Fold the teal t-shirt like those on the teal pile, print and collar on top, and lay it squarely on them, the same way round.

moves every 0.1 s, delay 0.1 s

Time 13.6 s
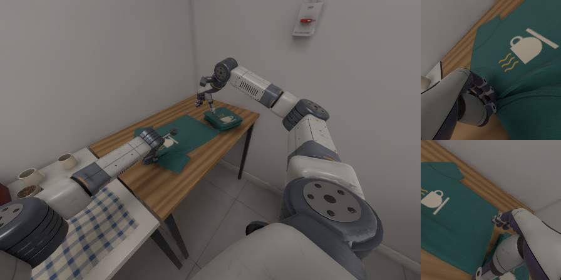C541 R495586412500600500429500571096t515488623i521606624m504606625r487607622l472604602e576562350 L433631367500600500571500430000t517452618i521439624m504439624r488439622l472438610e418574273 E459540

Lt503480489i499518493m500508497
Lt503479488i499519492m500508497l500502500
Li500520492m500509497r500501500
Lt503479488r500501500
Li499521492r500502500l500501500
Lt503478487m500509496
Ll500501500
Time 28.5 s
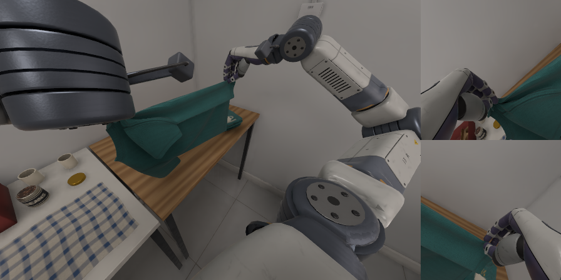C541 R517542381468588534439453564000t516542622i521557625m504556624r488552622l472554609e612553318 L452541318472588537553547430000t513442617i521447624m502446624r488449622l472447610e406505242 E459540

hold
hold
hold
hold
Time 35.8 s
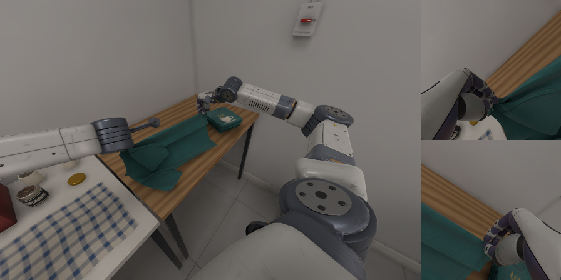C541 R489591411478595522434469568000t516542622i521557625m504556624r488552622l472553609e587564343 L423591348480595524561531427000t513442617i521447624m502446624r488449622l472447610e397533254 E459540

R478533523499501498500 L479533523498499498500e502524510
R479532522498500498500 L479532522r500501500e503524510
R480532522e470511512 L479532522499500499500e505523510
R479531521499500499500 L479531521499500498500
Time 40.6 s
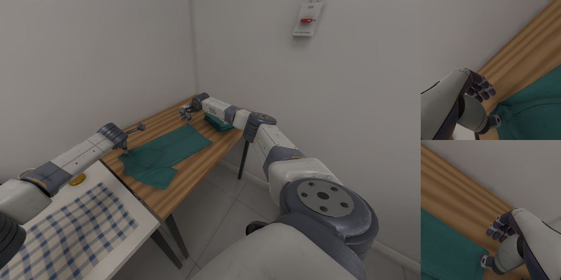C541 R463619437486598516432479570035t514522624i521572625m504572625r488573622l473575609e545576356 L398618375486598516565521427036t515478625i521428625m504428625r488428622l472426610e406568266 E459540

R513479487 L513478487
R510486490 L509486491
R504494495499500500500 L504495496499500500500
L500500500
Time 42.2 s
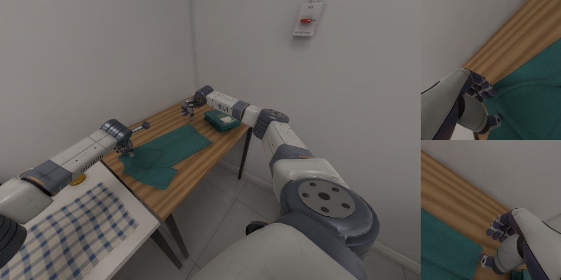C541 R467610433486598515432479571035t514522624i521572625m504572625r488573622l473575609e553573355 L408621369497600504567505426036t515478625i521428625m504428625r488428622l472426610e407569267 E459540

L503506499e503499502
L502503500
hold
hold
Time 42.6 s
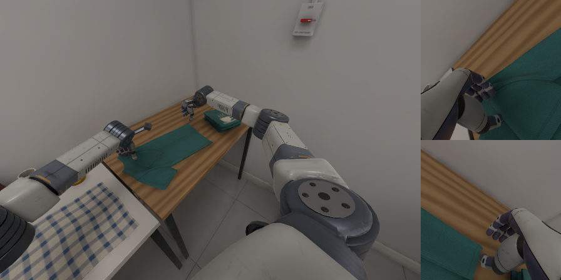C541 R467610433486598515432479571035t514522624i521572625m504572625r488573622l473575609e553573355 L409624368500600500568500427036t515478625i521428625m504428625r488428622l472426610e409570268 E459540

hold
L500505500
L499510500
L499512500
L498510501
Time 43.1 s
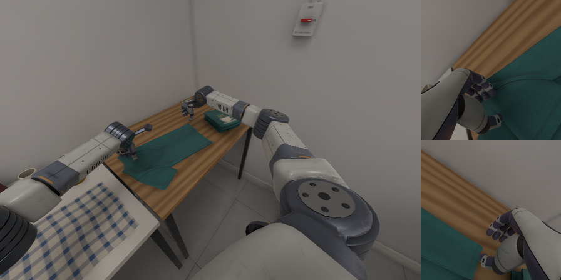C541 R467610433486598515432479571035t514522624i521572625m504572625r488573622l473575609e553573355 L409626368500600500568500427036t515478625i521428625m504428625r488428622l472426610e409571268 E459540

L498507503
L497504504
L495502505
L495501506
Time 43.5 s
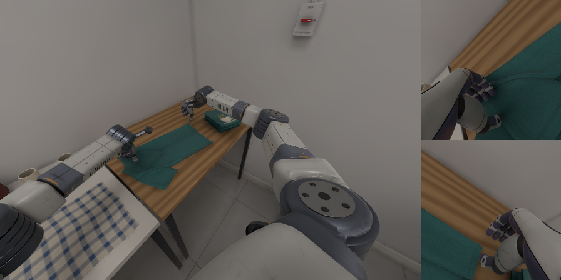C541 R467610433486598515432479571035t514522624i521572625m504572625r488573622l473575609e553573355 L408629369500600500568500427036t515478625i521428625m504428625r488428622l472426610e411572269 E459540

L494500507
L493500508
L493500508
L494500507
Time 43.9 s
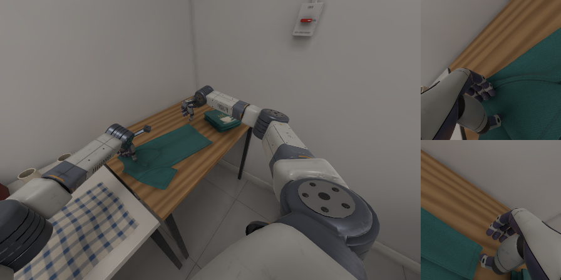C541 R467610433486598515432479571035t514522624i521572625m504572625r488573622l473575609e553573355 L406629372500600500568500427035t515478625i521428625m504428625r488428622l472426610e414572271 E459540

L496500505
hold
hold
hold
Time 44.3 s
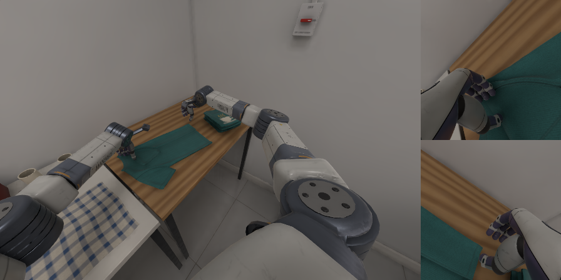C541 R467610433486598515432479571035t514522624i521572625m504572625r488573622l473575609e553573355 L404629374500600500568500427035t515478625i521428625m504428625r488428622l472426610e417572272 E459540

L499499500
hold
L498498502
L497499504
L496499506
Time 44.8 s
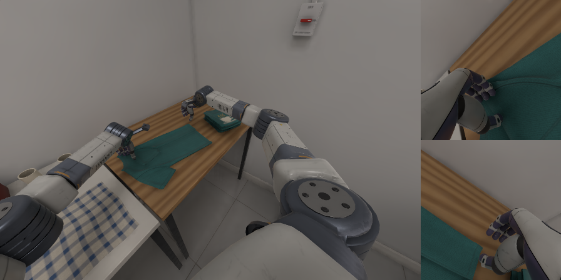C541 R467610433486598515432479571035t514522624i521572625m504572625r488573622l473575609e553573355 L403629374500600500568500427036t515478625i521428625m504428625r488428622l472426610e417572272 E459540

L495500506
L494500506
L495500505
L497500503
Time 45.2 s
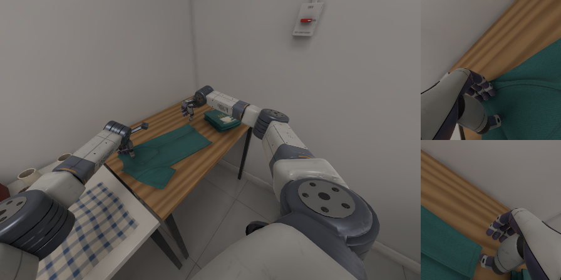C541 R467610433486598515432479571035t514522624i521572625m504572625r488573622l473575609e553573355 L402629376500600500568500427036t515478625i521428625m504428625r488428622l472426610e422572275 E459540

hold
hold
hold
L498500501500504500500
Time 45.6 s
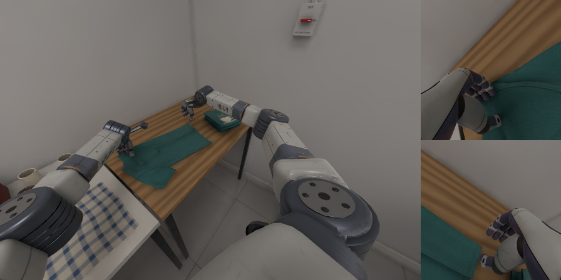C541 R467610433486598515432479571035t514522624i521572625m504572625r488573622l473575609e553573355 L401629377500600500568500427036t515478625i521428625m504428625r488428622l472426610e425571276 E459540

L496500503500508500500
L494500503500510500500
L495500504500511500500
L495500503500510500500
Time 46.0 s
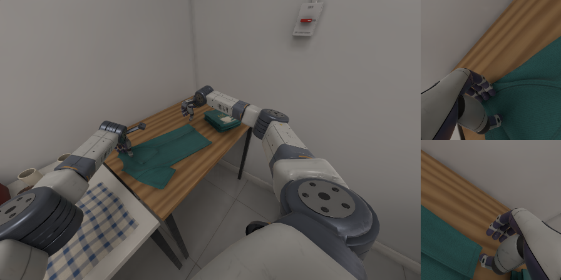C541 R467610433486598515432479571035t514522624i521572625m504572625r488573622l473575609e553573355 L399629378500600500560500420036t515478625i521428625m504428625r488428622l472426610e425571276 E459540

L496500503500509500500
L496496503503507501500
L498493501505504503500
L500489497507502504500
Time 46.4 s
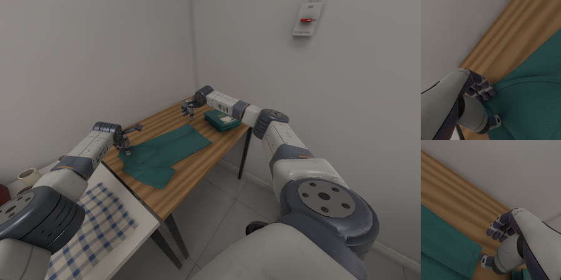C541 R467610433486598515432479571035t514522624i521572625m504572625r488573622l473575609e553573355 L397628379499600502550502414036t515478625i521428625m504428625r488428622l472426610e425571276 E459540

L502484495508501504500e460497480
L504477493507498504500e467490481
L507473490505496503500e474486485
L511473484503494501500e476487484
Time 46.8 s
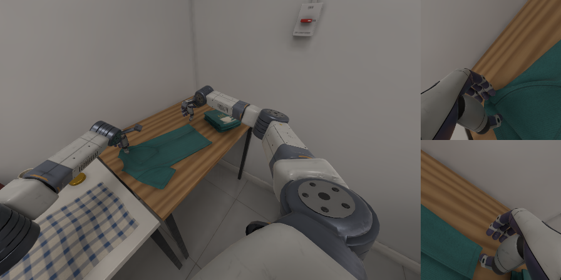C541 R467610433486598515432479571035t514522624i521572625m504572625r488573622l473575609e553573355 L399621378493599512551514415036t515478625i521428625m504428625r488428622l472426610e410570269 E459540

L512476480501494500500e480487488
L509485485500496500500
hold
hold
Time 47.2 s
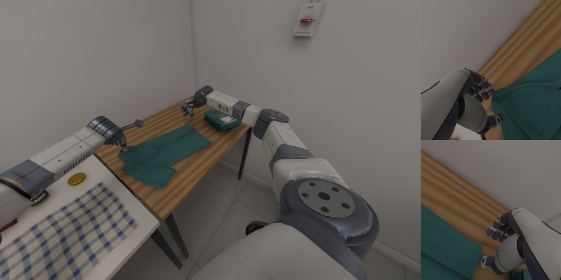C541 R467610433486598515432479571035t514522624i521572625m504572625r488573622l473575609e553573356 L402612372491599514556516419036t515478625i521428625m504428625r488428622l472426610e402565264 E459540

hold
hold
R504501495t501500500i500499500m500499500r500499500l500499500 L507501495499499499500t500499500i500501500m500501500l500501500
R508503491499501499500t501501500i500499500m501500500e513496498 L514502490r500501500
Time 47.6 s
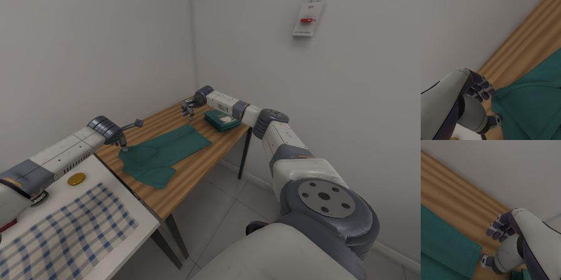C541 R467610433486598515432479571035t514522624i521572625m504572625r488573622l473575609e553573355 L402613371491599513556516419036t515478625i521428625m504428625r488428622l472426610e402565263 E459540

R512505487498501498500t501506500i500498500m500499500 L521503485499499499500
R513505484497501498500t500500501i500501500r500498500l500499500 L523504483498500499500t500498500r500502500l500501500
R515506482497501498500t500505500i500497500m500498500l500499500 L526505480497499498500t500499500i500501500m500501500
R516506481497501498500t499500500i501500500m501500500l500498500 L528505479497499498500t500498500i500500501m501500500l500501500e495500495
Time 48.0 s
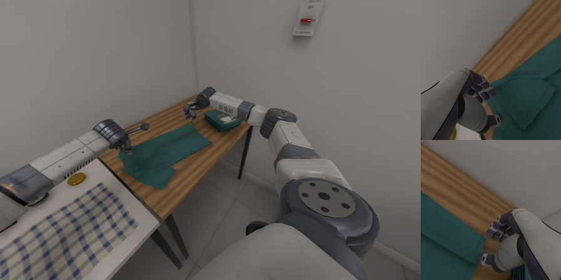C541 R472612427488598513433483572032t515524625i521571625m504571625r488571622l473574609e559572354 L411614365492599511557513419033t515477625i521429625m504429625r488429622l472427610e400566261 E459540

R517507480497501497500t500500499i500498500m500499500 L531505478497499498500t500494499i500502500m500501500e496498496
R518507479497501497500t500499500i500499500m500498500r500499500 L532505477t500499500i500501500r500501500l500502500
R518507478497501497500 L533506476497499498500i500502500m500502500
R518507478496501497500m499500500r500499500l500499500 L533506475497499498500t500501500i500501500m501500500r500501500
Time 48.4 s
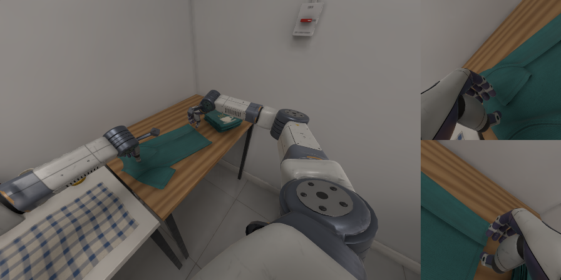C541 R479615419492599509433488574030t515525624i521569625m504569625r488570622l473572609e568571352 L423616356494600508558510419029t515474624i521430625m504430625r488430622l472428610e398566260 E459540

R518507478496502497500t500505499i500497500m500499500 L534506476497499498500m500502500
R517507479497502498500t500501500i500501500m500501500r500499500l500498500 L533506476497499498500t500499500i500502500m499500500r500501500l501501500e503500503
R517507479497501497500t500505499i500498500m500498500 L532505477497499498500t500495499i500504499m500501500e504500504
R517507480497501497500t500498500i500500501m500501500r500498500 L529504478497499498500t500501500i500501500r500502500l500502500
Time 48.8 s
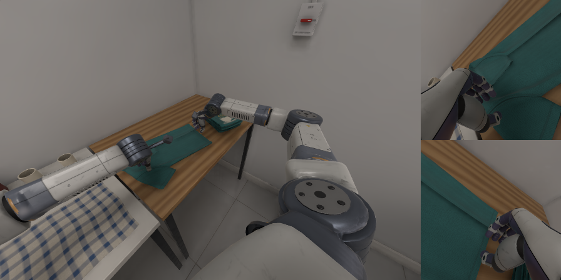C541 R486618410496600505435493576027t515527624i521568625m504569625r488569622l473570609e576570349 L437618346497600505560505420027t515474624i521432626m504431625r488431622l472429610e399568260 E459540

R515506482497501498500t500504499i500496499m500499499 L527505480497499498500t500495499i500503499m500502500
R514506483497501498500t500498501i500499500m501500500l500499500 L526505482t500502500i500499500m500499500
R512505486497501498500t500504500i500497499m500498500 L523504484498500499500t500496500i500502500m500501500
R510504488t501509498i500495499m500497500 L518503487498500499500t500502500i500498500
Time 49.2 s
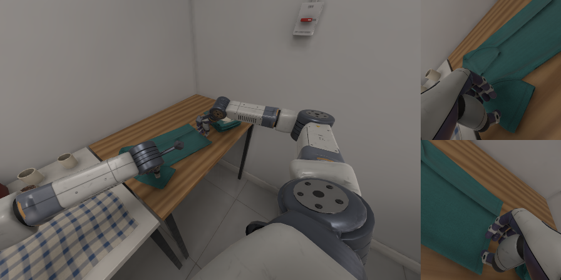C541 R492620403499600502436498577024t515528624i521566625m504568625r488567621l473569609e582568346 L447620338499600502561502421024t515472624i521434625m504431625r488433622l472431610e400569261 E459540

R505502493499500499500t500499500i500501500m500498500 L510502492t501494499i500503500m500502500
R502501497 Lt500502500i500499500
Lm500501500
hold
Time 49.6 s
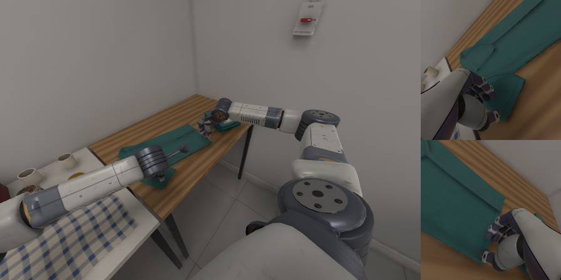C541 R495620400500600501436500577022t515529624i521566625m504566625r488567621l473569609e585568345 L451620336500600500561500421021t515470623i521435625m504433625r488433622l472431610e402570262 E459540

Lt500502501
R501504500 L501504501501500501500
R503512501501500501500 L501512502503500502500
R505518502 L500518503503500502500e503506501
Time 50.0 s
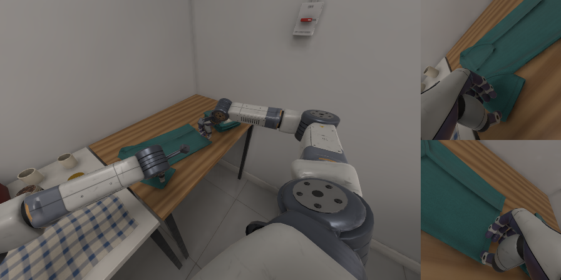C541 R495621400500600501436500577024t515527624i521566625m504566625r488567621l473569609e585568345 L451621336499600501561501421024t515473624i521434625m504433625r488433622l472431610e402571262 E459540

R505519502501500501500 L500519504
R503516502 L499516503
R501513501 L499512501
R500508500 L499508500
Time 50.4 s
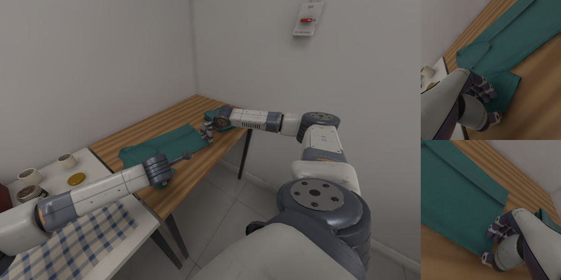C541 R496629401499600502436498577024t515527624i521566625m504566625r488567621l473569609e586569344 L451628337498600503561504421024t515473625i521434625m504433625r488433622l472431610e403574263 E459540

R500506500 L500506500
R500504500 L500504500
L500503500
hold
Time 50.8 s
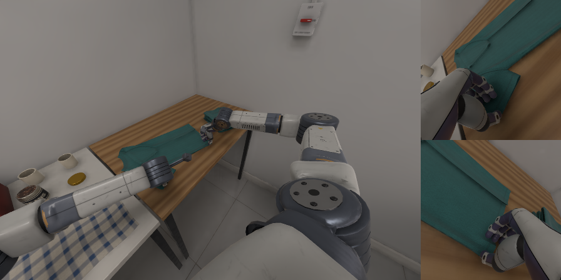C541 R496630401499600502436498577024t515527624i521566625m504566625r488567621l473569609e585570344 L451630337498600503561504421024t515472624i521434625m504433625r488433622l472431610e403575263 E459540

hold
Rt500502500i500499500r500495500l500495500 Lt500496499i500501500r500505500l500505500
Rt501509498i500496499m500498500 Lt501490497i500504499m500502499
Rt501515496i500492498m500496499 Lt502484495i500507498m500504498
Rt501515496i500492498m500496499r500497500l500498500 Lt502485496i500507498m500504499
R500502500t501510497i500494499m500497499l500498500 Lt501491498r500501500
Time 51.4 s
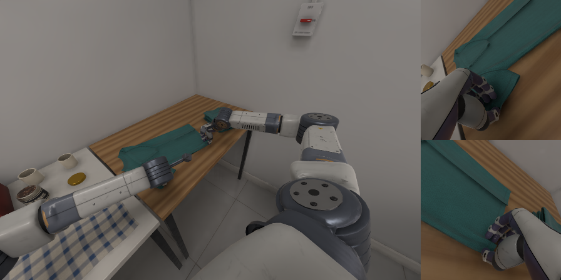C541 R496631401499600502436498577014t516535623i521563624m504564625r488562621l473565609e585570344 L451631337498600503561504421013t516464622i521437624m504435624r488437622l472435610e403576263 E459540

Rt501506498i500496499m500497499r500497500l500497500 Li500503499m500502500r500502500l501502500
Ri500496499m500497500 Lt500497500i500503500m500503500l501503500
Rr500498500l500498500 Lt500497499i500504500r500502500
Rt500504499l500498500 Lt500496499m500503500r500502500l500502500
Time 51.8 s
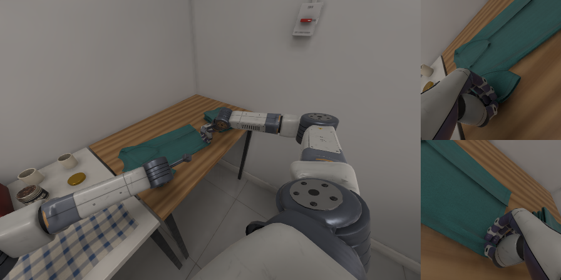C541 R496631401499600502436498577001t516543620i521558623m504560623r488559622l472562609e585570344 L451631337498600503561504421002t517456620i521440623m504438624r488439622l473437610e403576262 E459540

Ri499496499m500498500r500498500 Lt500495499i499505499m500503500r500503500l500502500
Lt500495498i499506498l500503500
Rt500505499i499495499m500498500l500499500 Lt500494498m500502500r500503500
Ri500495499m500498500r500499500l500499500 Li500507498m500502500l500502500
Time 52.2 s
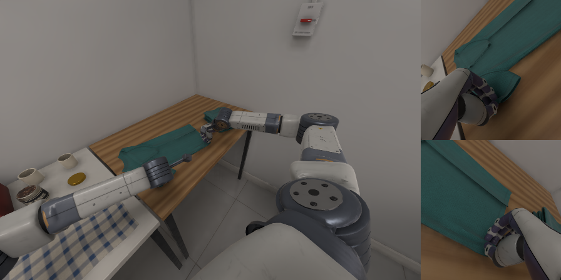C541 R496631401499600502436498577000t516543621i520558624m504559624r488557622l472560609e585570344 L451631337498600503561504421000t516455621i521441624m504442624r488442622l473441610e403576262 E459540

Rl500498500
Rt501506498i500494499m500497500r500498500 Lt500494498m500502499r500501500
Ri500494498m500497499l500498500 Lt500493497i500507498r500501500l500501500
Rt501507497i500493498 Li500508498
Rt501508497m500497499r500499500
hold
Lm500502500r500501500
Rm500497499l500499500 Ll500501500
Lt501492497
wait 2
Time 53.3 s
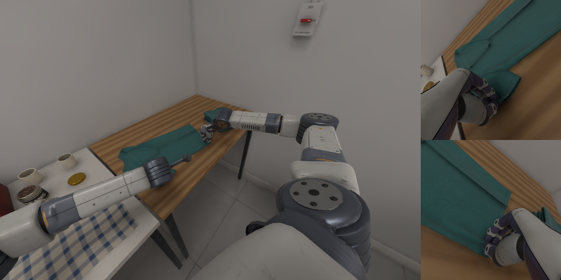C541 R496631401499600502436498577000t516543622i521558625m504558624r488555622l472556609e585570344 L451631337498600503561504421000t516455621i521442625m504444624r488446622l472444610e403575263 E459540

Li499508497r500501500
Rr500499500
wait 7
R500498501 L499491501
R500494501 L499481502
R499491502m500497499 L497475505
R499490502i499493498m500497499 L496475506e499485502
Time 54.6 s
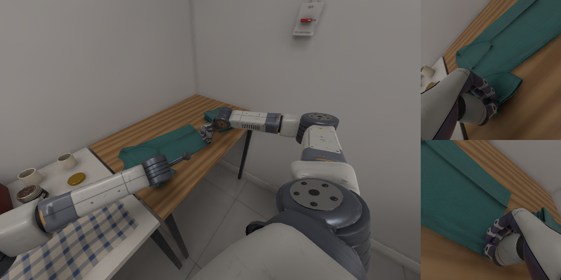C541 R496630401499600502436498577000t516543622i521558625m504557624r488554622l472556609e585570344 L451627337498600503561504421000t516455621i521442625m504445624r488446622l472444610e403574262 E459540

R498491502 L493476508e499484502
R497491503t501509497 L492477510e499484502
R496492504i500492497m500497499l500499500 L490479512
R496492505 L489479514
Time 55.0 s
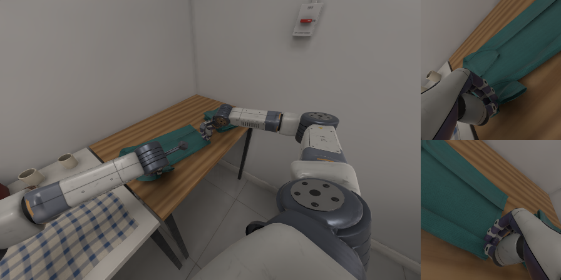C541 R495626402499600502436498577000t516543622i521557625m504557624r488554622l472556609e585569344 L448618340498600503561504421000t516455621i521442625m504445624r488447622l472444610e402568263 E459540

R496492505r500499500 L487480516
R496493506 L486482517
R495494506 L485485518
R494495507 L484487519
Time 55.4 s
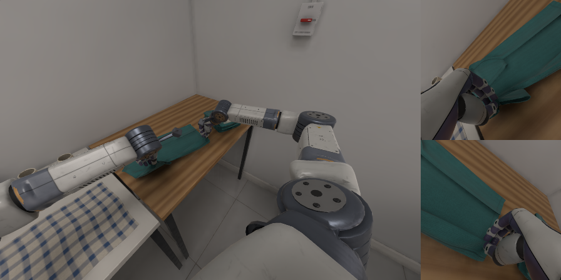C541 R494623404499600502436498577000t516543622i521557625m504557624r488553622l472555609e583569345 L443610346498600503561504421000t516455621i521442625m504445624r488447622l472444610e402564264 E459540

R494495507e492497505 L482489521
R495496506 L483491520
R497497504t500509496 L489494513
L496497505501500501500
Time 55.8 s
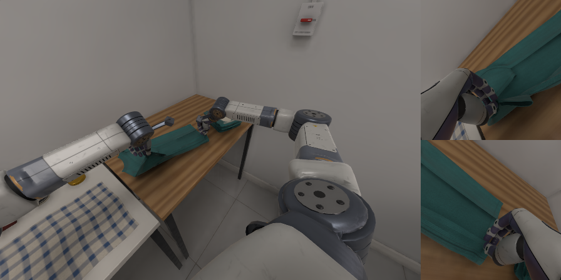C541 R492621407499600502436498577000t516543622i521557625m504556624r488553622l472555609e580569347 L437605354498600503561503421000t516455621i521442625m504445624r488447622l472444610e404562265 E459540

hold
R500500500
hold
Rt501509497 L500501500
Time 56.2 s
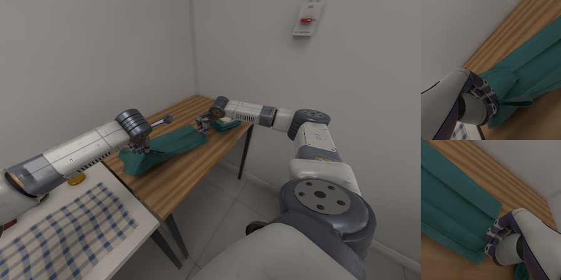C541 R491621407499600502436498577000t516544622i521557625m504555624r488553622l472555609e580569347 L436604356497600504561505421000t516455621i521442625m504445624r488447622l472444610e404561265 E459540

Rm500498500
hold
Ri499491497l500499500
Rr499499500
Rt501509496
Rm501498499r500499500
hold
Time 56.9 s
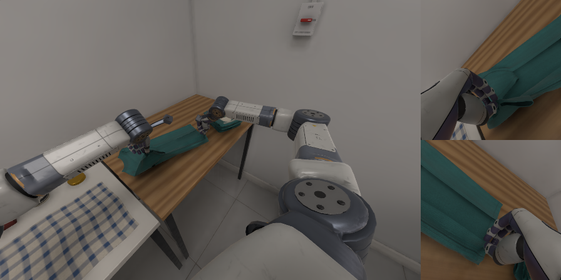C541 R491621407499600502436498577000t515544622i521558625m504554624r487552622l472554609e580569347 L436605356497600504561505421000t516455621i521442625m504445624r488447622l472444610e404561265 E459540

hold
Rm500498499
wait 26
R499500501 L499500501
R496498504 L493498509
R493496508 L486497517e506496505
R491496511 L482498522e507495505
R491497511 L481500522
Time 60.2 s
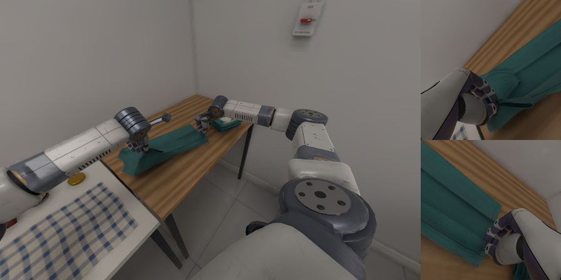C541 R490620409499600502436498577000t515544622i521558625m504554624r488552622l472554609e578569348 L433604359497600504561505421000t516455621i521442625m504445624r488447622l472444610e405561266 E459540

R491499511 L482503522
R491500512 L482504522
R490503511 L483507521
R490504511 L483509520
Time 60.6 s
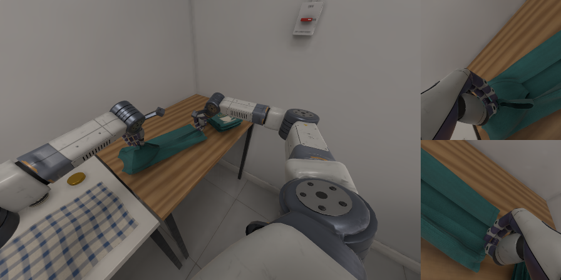C541 R486619413499600501436498577000t515544622i521558625m504554624r488552622l472554609e573570350 L426604368497600503561504421000t516455621i521442625m504445624r488447622l472444610e409560269 E459540

R491505510 L485512519
R492506510 L485513518
R494507509 L487515516
R494509508 L488517514
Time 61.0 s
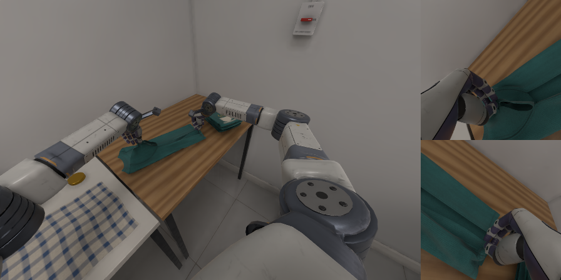C541 R483621417499600501436498577000t515544622i521558625m504554624r488552622l472554609e568572352 L419609375497600503561504421000t516455621i521442625m504445624r488447622l472444610e415563273 E459540

R495509507 L490519513
R495508506 L491521511
R496507505 L493526509
R497506504 L495527506
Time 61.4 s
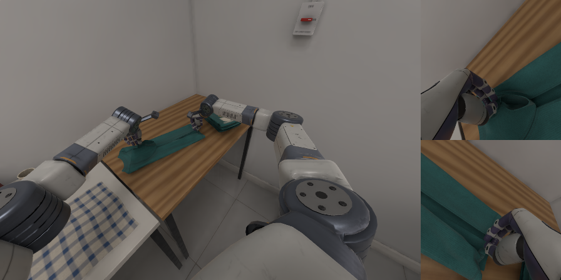C541 R480624420499600501436498577000t515544622i521558625m504554624r488552622l472554609e564573353 L415616380497600503561504421000t516455621i521442625m504445624r488447622l472444610e423566276 E459540

R498504502 L498519503500500500500
L499508501
hold
hold
